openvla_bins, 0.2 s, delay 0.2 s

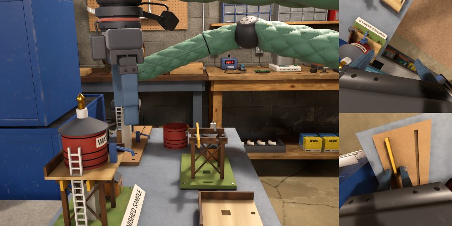R -171 64 1272, 2 97 26, 100 -1 -6, 26. L -71 -10 500, 2 97 26, 28 24 -93, 110. Base. Camera 416, -2 -97 -26

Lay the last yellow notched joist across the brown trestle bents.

128 128 128 128 128 128 0 128 128 128 128 128 128 255 128 128 128
